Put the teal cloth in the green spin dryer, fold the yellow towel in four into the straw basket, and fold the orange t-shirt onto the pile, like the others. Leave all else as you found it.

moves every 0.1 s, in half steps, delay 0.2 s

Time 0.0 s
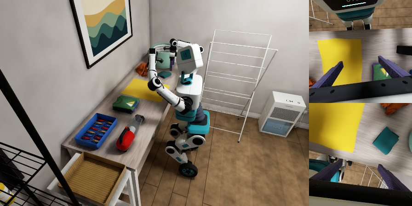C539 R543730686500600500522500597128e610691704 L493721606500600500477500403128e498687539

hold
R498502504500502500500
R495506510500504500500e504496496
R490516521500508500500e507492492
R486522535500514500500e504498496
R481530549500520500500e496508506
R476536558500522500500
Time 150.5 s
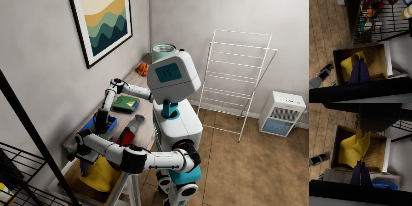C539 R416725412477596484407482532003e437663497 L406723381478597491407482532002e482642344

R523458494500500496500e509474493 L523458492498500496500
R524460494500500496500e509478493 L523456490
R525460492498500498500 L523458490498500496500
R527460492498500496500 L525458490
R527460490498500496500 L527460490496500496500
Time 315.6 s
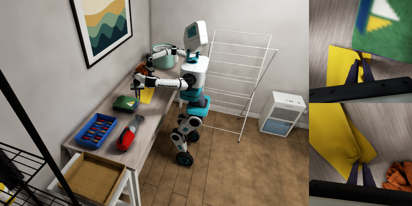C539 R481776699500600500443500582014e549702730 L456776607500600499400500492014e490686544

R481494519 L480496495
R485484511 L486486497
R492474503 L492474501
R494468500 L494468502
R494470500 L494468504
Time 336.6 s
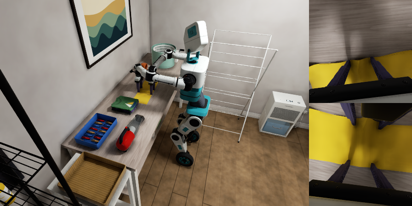C539 R491777640498600500528500596064e532699703 L458777650501600500527500596063e489697584

hold
R502512502500500498490 L500512500500500498490
hold
L500514500500500500497
hold
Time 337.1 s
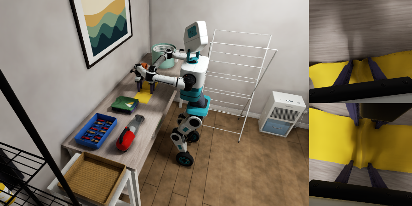C539 R491777640498600500528500596052e533699703 L458777650502600500527500596053e489697584

R500512500500500498490 L500514500500500498490
hold
R500514500500500498490 L500512498500500500490
hold
R502512502500500496497 L500512500500502498497
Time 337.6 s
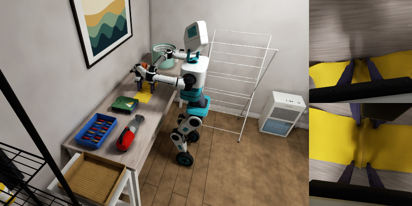C539 R491777640498600501528500596033e532699702 L458777650501600500527500596033e489697583

hold
R502514502500500498490 L500512500500500500490
hold
R502514502500500498490 L500512500500500500490
R502514502500500498490
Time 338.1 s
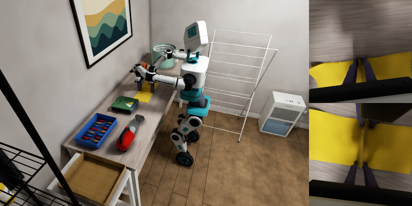C539 R491777640498600500528500596022e532700702 L458777650501600500528500596022e489697583

R502514502500500498496 L500514502500500498497
hold
R502514502500500496494 L500512502500500500494
R502514502500498496494 L500512502500500500494
hold
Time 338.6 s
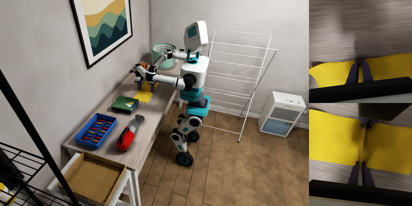C539 R491777640498600501528500596005e532700703 L458777650501600500527500596004e489697583

R502514502500500498500 L500514502
hold
R502514502500500498490
hold
hold
hold
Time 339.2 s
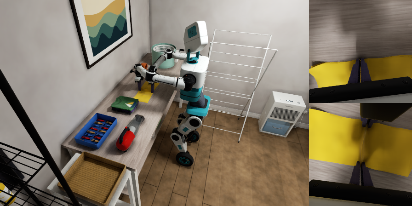C539 R491777640498600501528500596005e532700703 L458777650502600499527500596004e489697583

hold
hold
hold
hold
hold
hold
hold
hold
hold
hold
hold
hold
hold
hold
hold
R502516502
R502514502
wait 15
L500516502
hold
L500514502
hold
hold
hold
hold
hold
hold
hold
hold
hold
hold
hold
hold
R502508502 L500508502
R502502502 L500500502
R502488502 L500488502
R502472500 L500472500
R502462498 L498462500
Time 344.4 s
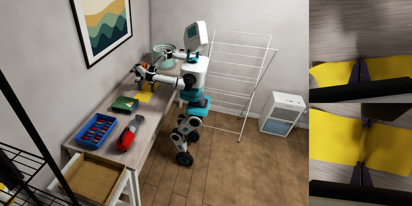C539 R492777640499600501528500596004e533699703 L458777650502600499528500596003e489696583

R502462500 L498460500
R500462500 L498462500
R500462500 L500460500
R502460498 L502460500
R502460498 L502462500
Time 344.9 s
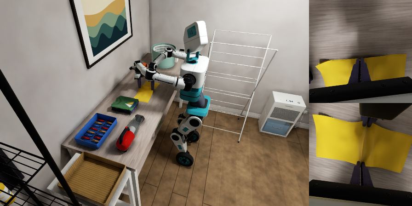C539 R492767640499600501528500596004e533694703 L458767650502600500527500596003e489691583

R504462500e504476500 L502462500
R504462500e504476500 L504462498
R504462498e504480500 L504462498
R504462498e504480498 L504462500
R504462498e504480498 L504462500
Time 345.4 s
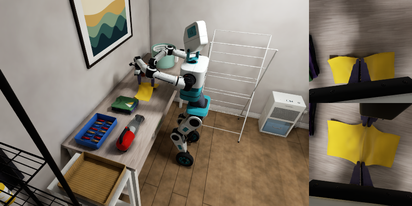C539 R493756640499600501528500596004e534688703 L459756650502600500527500596003e490686582

R504462498e504480498 L504462500
R504462498 L504462498
R504462498 L504462498
R504462500 L504462498
R504462500 L504462500
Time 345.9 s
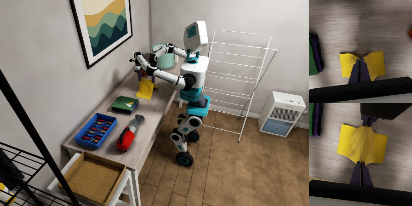C539 R494745640499600501528500596004e535683702 L460745650502600500527500596003e491681582

R504462498 L504462500
R504462498 L504462498
R504462498 L504462498
R504462498 L504462500
R504462500 L504462500
